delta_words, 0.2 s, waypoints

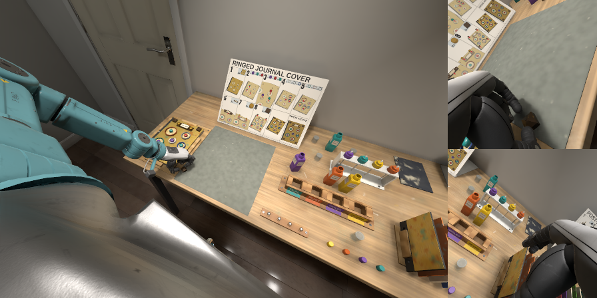R 446 368 40, 0 100 0, 56 0 83, 96, tips 15 -12 123, 21 106 124, 4 106 125. L -168 586 374, 0 100 0, -86 0 -51, 14, tips 18 -26 107, 17 -68 108, 6 -44 74. Base. Head 34 51. Camera 598, 0 78 63, 100 0 0

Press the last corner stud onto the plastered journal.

R right 0 tipaway 0 L down 10 ccw 1 open 1t500500500i500499500m500500499 B500500500 E497500
